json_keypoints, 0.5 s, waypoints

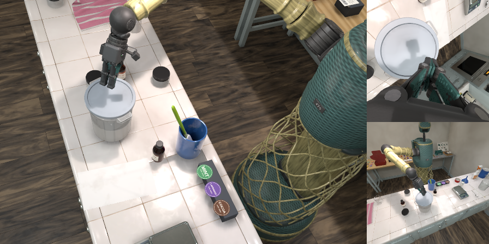R 935 -339 300, 37 33 -87, 64 59 49, 0. Camera 1169 493 1359, -33 -46 -83, -90 42 12
{"arm": {"points": [890.8, -378.7, 404.1, 928.6, -345.3, 294.8, 941.4, -333.6, 304.6]}}

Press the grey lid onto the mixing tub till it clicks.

{"arm": {"points": [887.3, -378.7, 342.1, 925.0, -345.3, 232.7, 938.2, -333.3, 242.8]}}
